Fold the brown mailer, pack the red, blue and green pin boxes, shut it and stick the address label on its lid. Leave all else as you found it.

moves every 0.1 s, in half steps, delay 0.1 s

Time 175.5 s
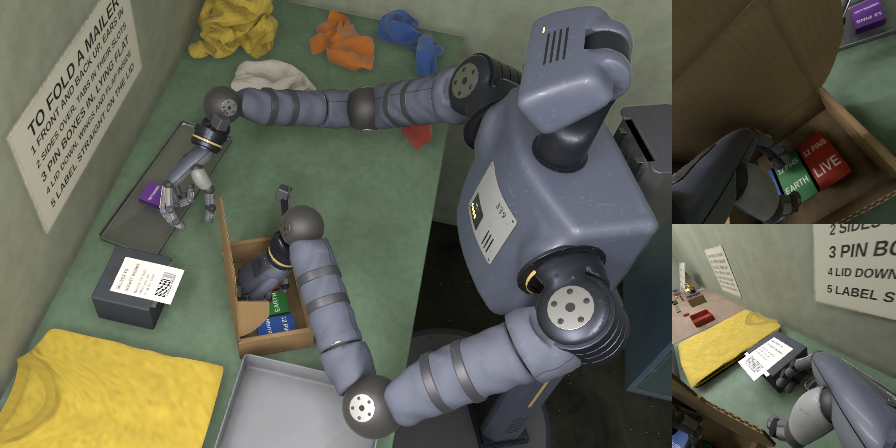C553 R454782461528571435405508468036t515521624i524573625m507573625r490540566l478539560e536769529 L491799433525597506594474523036t515479624i523428625m507428625r490460566l479461560e535761364

L504522499
R500500500 L506522501i501499500
L507524499i501498501
Li501497501m500498501
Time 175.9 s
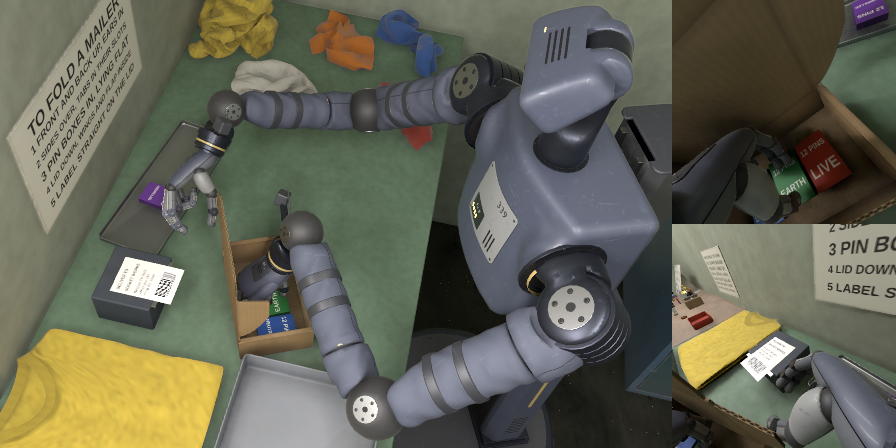C553 R455782460527570434405508470036t515521624i524573625m507573625r490540566l478539560e536769529 L491801434524597507594475524034t515479624i523430624m506429625r490460566l479461560e536762364

L508522501i501495502m500497501
hold
Li502494502m500496502
Li502493502m500495502
hold
R497502502 Li502492502m500495502
Lm500494502
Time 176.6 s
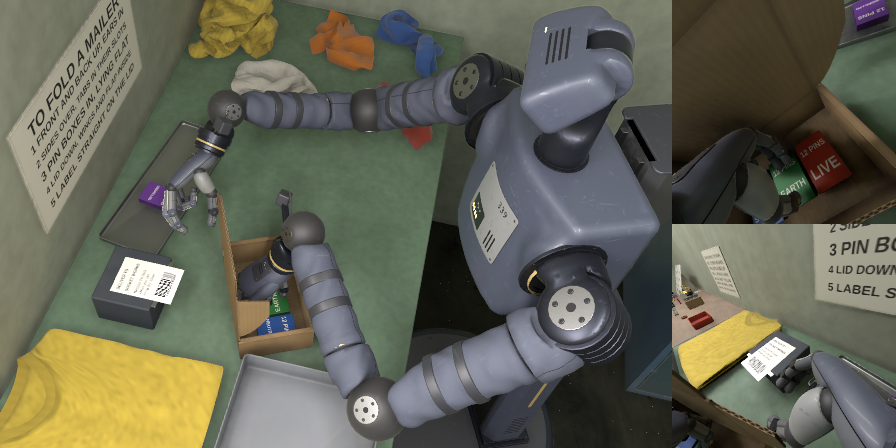C553 R455782460527570434405508470036t515521624i524573625m507573625r490540566l478539560e536769528 L491801434523597507594476524034t515479624i523430624m506429625r490460566l479461560e536763363

Li502491502
Li503491502
Li503491502m500494502
R498502501 Li503490502
R509502505 Lm500494502
R523502513 Li503489502
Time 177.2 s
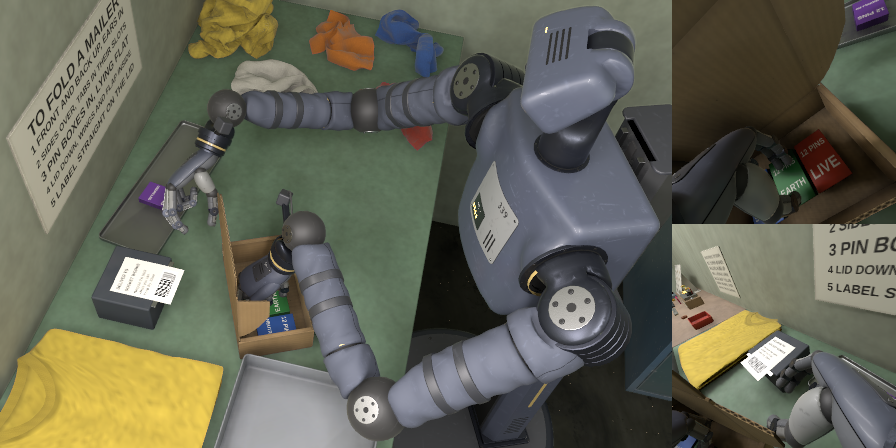C553 R457782460527570434405508470036t515522624i524573625m507573625r490540566l478539560e537769529 L491801434523597507594476524035t515479624i523430625m506429625r490460566l479461560e536763364

R534504514 Lm499493502
R539506510
R540506502 Li503488502
R538508490t499496501
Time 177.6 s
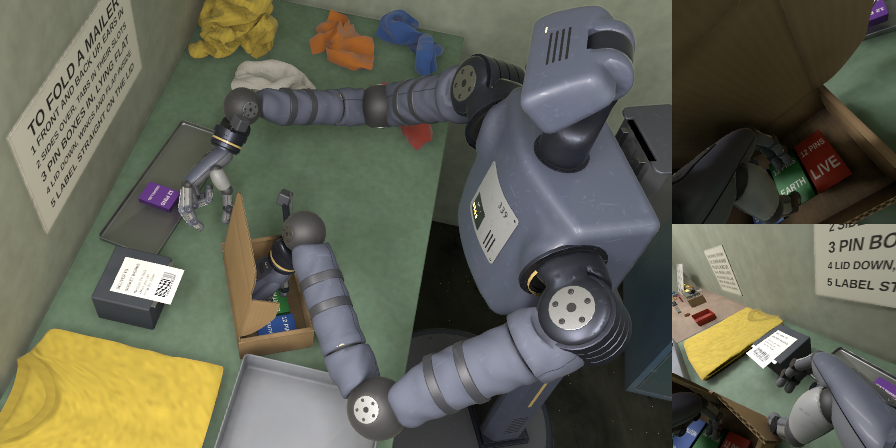C553 R465782462526570434405508470031t515526623i524573625m507573625r490540566l478539560e544771534 L491801434523597506594476524036t515479624i523430625m506428625r490460566l479461560e536763364

R534506478 Lm500494503
R528504468t501494501m500499500 Li503487503
R519502462t502493502i500499500 Lm501494503
R510500461t502498501i500496500m500496500 Lm501494502
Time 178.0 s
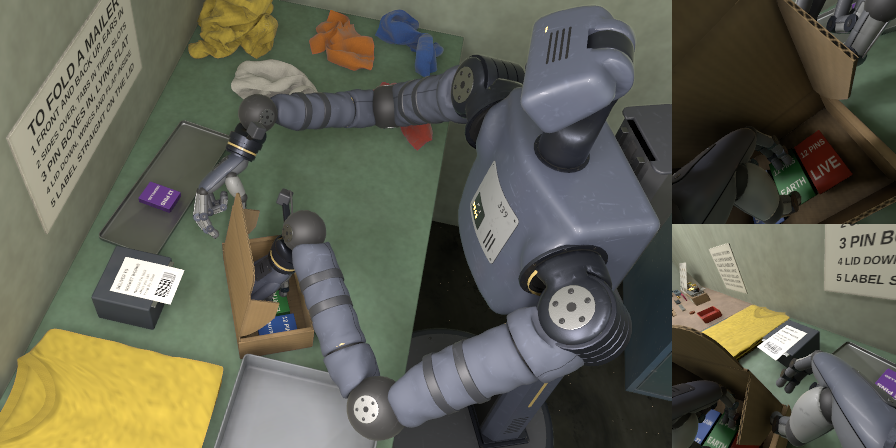C553 R471782458526570434405508470032t513525624i524573625m507572625r490540566l478539560e547772535 L491801434523597506594477524036t515479624i523430626m506427626r490460566l479461560e536763364

R501500466t502505499i500497499m500497499r500500499l501500499 Li504486501
R496500472t503515497i499494499m500494498r500500497l501500497
R494500479t504519495i499492498m499492497 Lm501495501
R494500482t503510498i499496499m500496499r500500497l500500497 Li504486500
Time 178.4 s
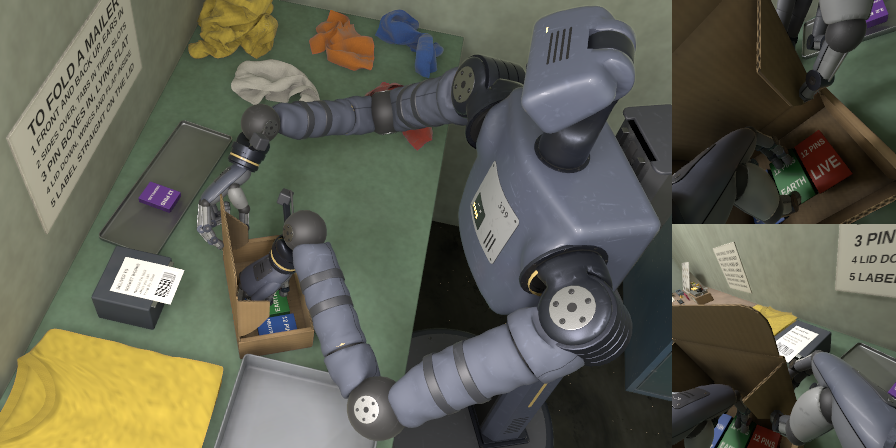C553 R472782452527570434405508470022t514530623i523567625m506567624r490540564l479539558e546773532 L491801434522597506594477524036t515479624i524429626m506427626r490460566l479461560e536763364

R492500486t502507498i500495499m500495499r500500497 Li504485500
R493500488t501506499i500495499m500495499l500501498 Lm501495501
R495502491t501507498i500495499m500495499r500501498 Li503485501
R497502492t502508498i500495499m500495499 Lm500496502
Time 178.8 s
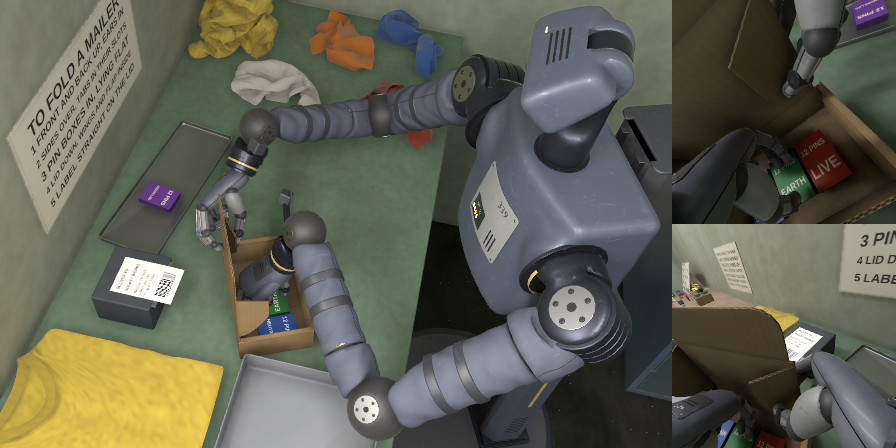C553 R471782449527570434405508470010t514537622i523562624m506562623r490540561l479540555e544774530 L491801434523597506594477524037t515479624i524429625m507427625r490460566l479461560e536763364

R495500494t502508498i500495499m500495499
Rt502508498i499495499m500495499r500501499l500500499 Li503485502
R496500495t502509497i499495499m500494498
Rt502511496i499494499 Li503484502
R498502497t503512496i500493499m499493498r500500499l500501499
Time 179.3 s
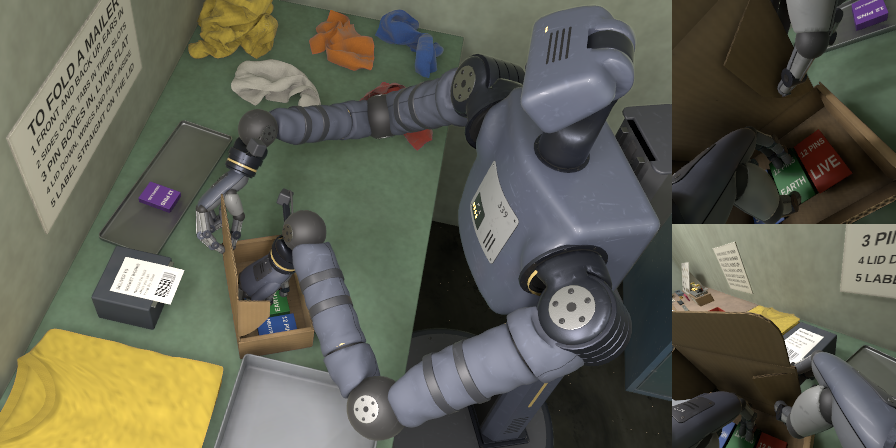C553 R471781448527570434405508470003t513541621i523558624m506559623r490542560l478540554e544774529 L491801434523597506594477524037t515479624i524429625m506427625r490460566l479461560e536763364

R499502498t503514495i499493498 Lm501497502
R498500501r499501498l500501499
R498500501t502509498i499496499m500496499r500501499
R498502504t501503499i500498499m500498499r501500500 Li503483501
R499502508t500499500i501500500m500500499r500499501l500499501
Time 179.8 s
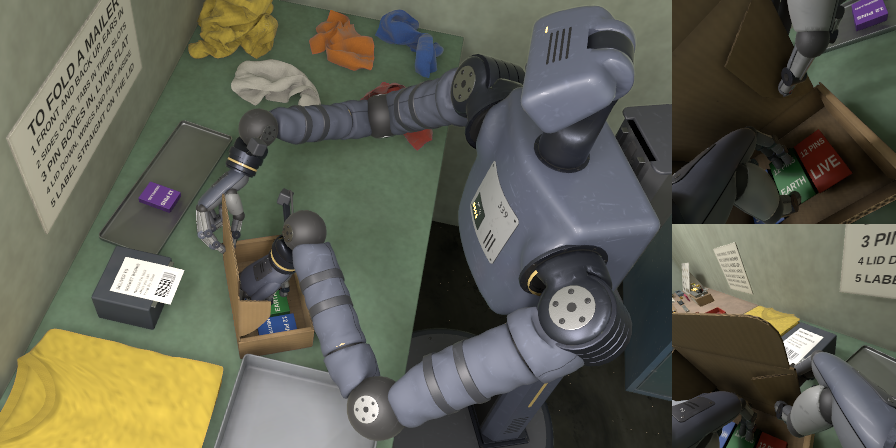C553 R471781448527570434405508470003t513541622i522558624m506559624r490542558l478541553e544774530 L491801434523597506594477524036t515479624i524429625m506427625r490460566l479461560e536763364

R498502514t500498499i501501500m500501499 Lm500498502
R496502518t500501499i500499499m500499499
R494504522t500501499i500499499m500499499
R494504525t500498499i499502499m500502499 Li503482501
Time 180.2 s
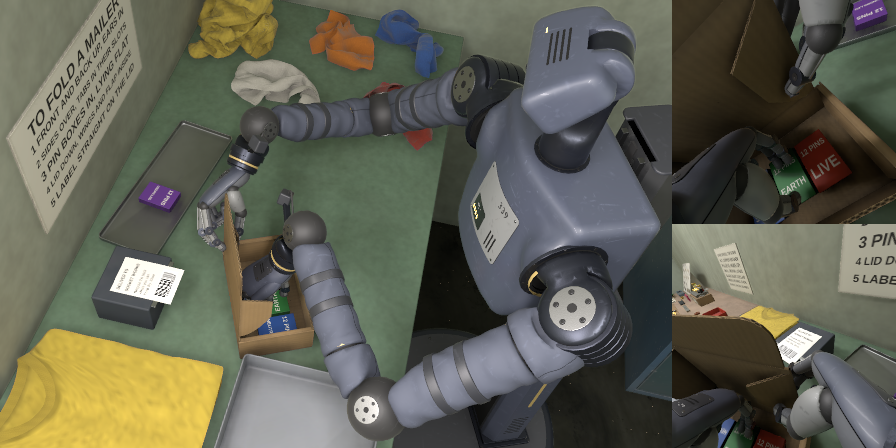C553 R472781450527570434405508470010t513537622i524561625m506562624r490541559l478540554e545773531 L491801434523597506594477523037t515479624i524429625m506427625r490460566l479461560e536763364

R489504529t501487501i500511500m500510500r500500502l501500502
R485504532t502483502i500513501m500512501r500498503l501499504
R482504532t502486502i500509501r500498504l501499504
R481502528t501495501i500502501m500502501
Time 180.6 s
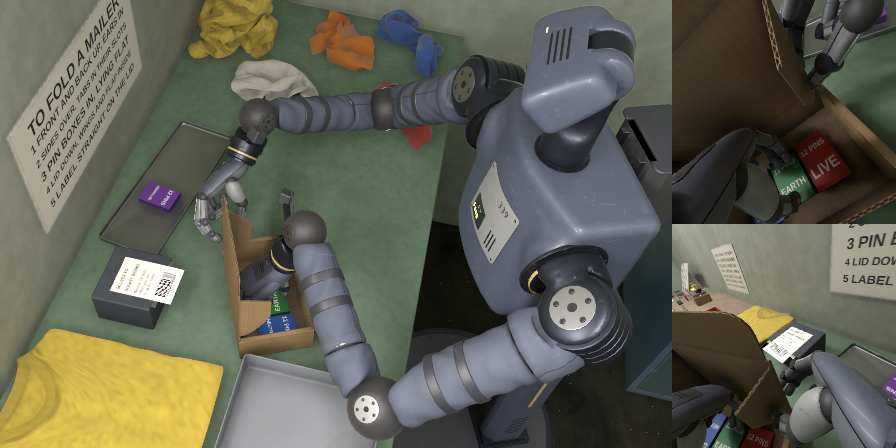C553 R470781456527570434405508470029t514526623i524571625m506571624r490541561l478540556e546772534 L491801434522597506594477523038t515479624i524426625m506427626r490460566l479461560e536763364

R485502517r500500502l500500502 Li502486501m501498501
Ri500498500r500500502
Ri500499500m500499500 Li502487501
Rr500501502 Li502488501
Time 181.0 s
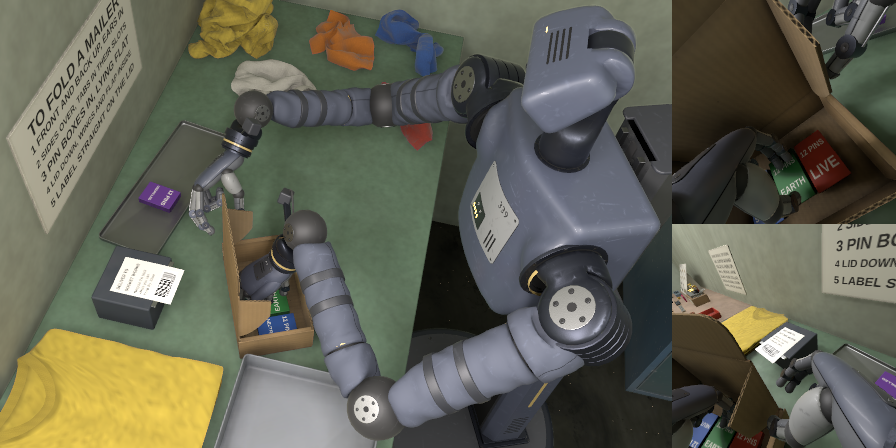C553 R468781460527570434405508470037t515521624i524573625m506573625r490539564l478539559e546771535 L491801434522597507594477523038t515479624i524425625m507428626r490460566l479461560e536763364

hold
Li502489501m500498500
R494504499 Li502489502
R493504498 Li501490502
hold
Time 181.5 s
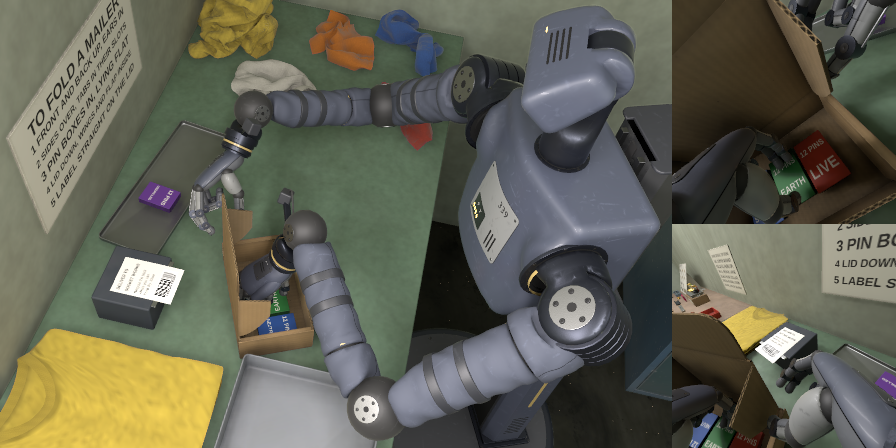C553 R468781460527570434405508470036t515521624i523572625m506573625r490540566l478539559e546771535 L491801434522597507595477523038t515479624i524425625m507427626r490460566l479461560e536763364

Li501490501m499500500
Lm500501499
Li502490501
R506504508496500501500t500508500i500491500m500492500 Li502491501
R520504522488500504500t501503500i500498500m500499500
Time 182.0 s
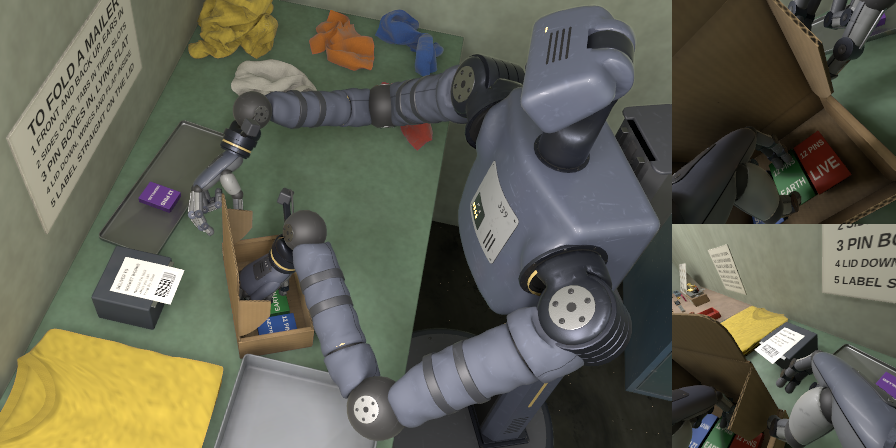C553 R468782460527569433405507470033t515523624i524570626m506571625r490540566l478539559e546771535 L491801434522597507595477523037t515479624i524427626m507427625r490460566l479461560e536763364

R536504530482500506500t501515497i499493498m500494498r500500498l501500499
R551504529478498507500t500504500i500494500m500495500r500500499l500500501 Li501491501
R560508522475498507500i500496501m500497501r500500501l500500501 L506520498
R563512512475498507500t500499501i501497500m500497501r500500501l500500501 L505510496498502494500
